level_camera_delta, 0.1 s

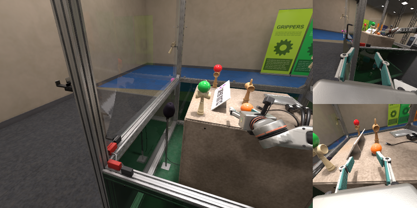R 399 322 608, 22 21 95, 98 -1 -22, 82. L -392 410 175, 68 0 73, 73 0 -68, 75. Camera 1313, 0 42 91, 100 0 0

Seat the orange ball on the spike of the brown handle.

R555511515493499502500 L500499500
